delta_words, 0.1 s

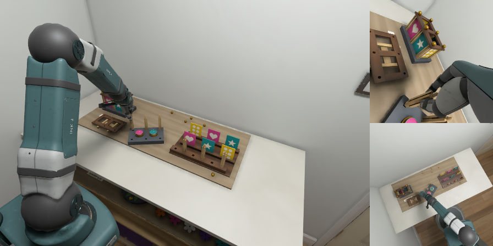R -242 605 808, 13 99 2, -9 0 100, 2, tips 15 34 124, 16 58 125, 7 45 63. Base. Camera 724, 3 62 79, 100 -4 0

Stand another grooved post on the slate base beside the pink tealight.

R down 4 ccw 1 close 2t501511496i502490496m500500500 B500500500
